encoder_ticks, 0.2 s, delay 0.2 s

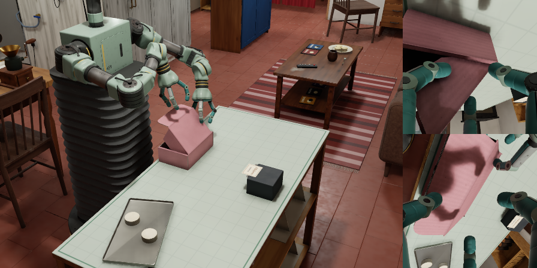R joints 81 14 -78 124 116 -134 155, 424 5 248, 34 7 -94, 94 -4 34, 78, tips 0 -47 146, 41 24 146, -40 23 146. L joints 47 43 -56 115 -142 87 85, 485 120 121, 25 -44 -86, 66 73 -18, 55, tips 0 35 147, 31 -18 147, -31 -17 147. Torso joints 414. Base. Camera 1350 -1463 1097, -42 76 -50, 88 48 -1
2968,2209,1165,3464,3372,529,3808,78,0,-47,146,41,24,146,-40,23,146,2583,2532,1409,3355,428,3038,3013,55,0,35,147,31,-18,147,-31,-17,147,414,0,0,2048

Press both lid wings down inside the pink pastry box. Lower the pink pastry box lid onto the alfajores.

2899,2211,1154,3462,3301,524,3783,78,0,-48,146,41,24,146,-41,23,146,2611,2545,1418,3335,466,3050,2977,49,0,33,146,29,-17,147,-28,-17,146,414,0,0,2048
